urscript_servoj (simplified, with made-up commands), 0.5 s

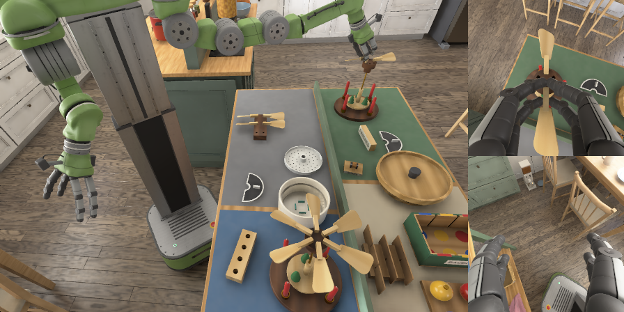R joints -7 -66 96 94 97 131 -86, 391 -299 275, 31 -53 -79, -86 -50 0, 126, tips 18 -74 147, 18 74 147, -18 74 147, -18 -74 147. L joints 75 69 10 24 28 -88 114, 281 932 292, 16 47 -87, 96 -28 2, 0, tips 18 7 146, 18 -6 146, -18 -11 147, -18 11 147. Torso joints 802. Base. Camera 981 -70 839, -64 29 -71, 49 87 -8
right: servoj([-0.1273, -1.1518, 1.6699, 1.6483, 1.6857, 2.2863, -1.4948])
right: rq_move(0)
right: set_thumb([0.018, -0.074, 0.147])
right: set_index([0.018, 0.074, 0.147])
right: set_middle([-0.018, 0.074, 0.147])
right: set_ring([-0.018, -0.074, 0.147])
left: servoj([1.3138, 1.2066, 0.1816, 0.4255, 0.4812, -1.5334, 1.9940])
left: rq_move(255)
left: set_thumb([0.018, 0.007, 0.146])
left: set_index([0.018, -0.006, 0.146])
left: set_middle([-0.018, -0.011, 0.147])
left: set_ring([-0.018, 0.011, 0.147])
set_torso([0.802])
set_base([0.000, 0.000, 0.0000])

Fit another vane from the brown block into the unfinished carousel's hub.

left: servoj([1.3146, 1.2021, 0.1775, 0.4265, 0.4782, -1.5242, 1.9891])
left: set_thumb([0.018, 0.005, 0.146])
left: set_index([0.018, -0.003, 0.145])
left: set_middle([-0.018, -0.005, 0.145])
left: set_ring([-0.018, 0.004, 0.145])
set_base([0.000, 0.000, 0.0001])
